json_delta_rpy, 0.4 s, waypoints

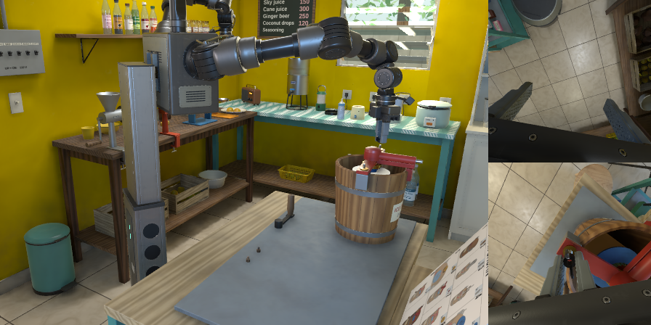R 610 -481 307, 0 0 -100, -16 -99 0, 18. L 448 474 526, 0 0 -100, 0 100 0, 110. Base. Camera -425 -1482 640, 43 85 -30, 89 -45 1

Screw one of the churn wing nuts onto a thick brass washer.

{"right": {"position": {"x": 0.7, "y": 0.1, "z": -10.2}, "rotation": {"roll": -0.7, "pitch": 0.1, "yaw": 0.0}, "grip": 0.00}, "left": {"position": {"x": -0.1, "y": -0.2, "z": 0.1}}}
